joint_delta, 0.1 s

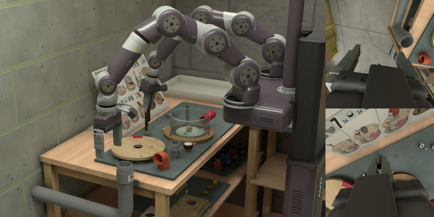R joints -13 54 16 70 -13 28 39, 588 -89 113, 22 -6 -97, -26 -97 0, 14. L joints 43 44 9 87 0 40 -43, 398 504 179, 0 0 -100, 0 -100 0, 94. Torso joints 803. Base. Camera -494 1801 876, 44 -83 -34, -88 -47 0

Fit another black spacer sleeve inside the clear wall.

R498439491533517535469486 B500500500
